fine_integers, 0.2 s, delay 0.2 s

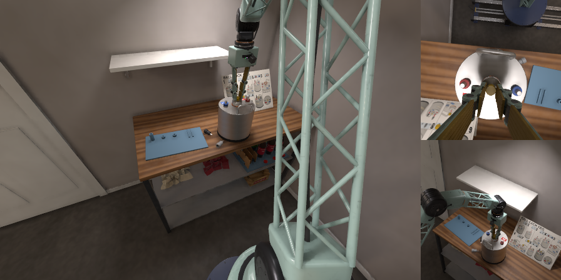R 758 -307 264, 0 0 -100, 5 100 0, 25. Camera 57 176 658, 69 -31 -66, -41 -91 0
75778,-30691,26396,846,31389,-28,2482

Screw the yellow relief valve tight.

75773,-30701,26492,10988,29415,-18,2033
